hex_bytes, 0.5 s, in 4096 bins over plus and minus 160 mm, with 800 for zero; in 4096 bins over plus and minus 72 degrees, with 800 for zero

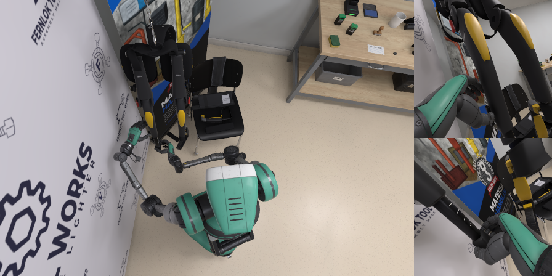R -205 1563 524, -89 36 29, 36 15 92, 37, tips 16 21 124, 21 72 125, 4 74 125, -12 74 121, -28 70 109. L -240 1355 551, 53 62 58, -9 72 -69, 49, tips 17 -13 124, 20 -78 125, 4 -78 125, -12 -76 122, -28 -78 110. Base. Camera 2409, 7 93 35, 100 -7 0

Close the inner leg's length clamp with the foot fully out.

800800800800800800C6A80E8087FC7FF80F8018008008007FB80C8088008008007F67C97EB8697F385EAD180782F8187F67FC80F80080380E8007C88017FF7C9800800800800
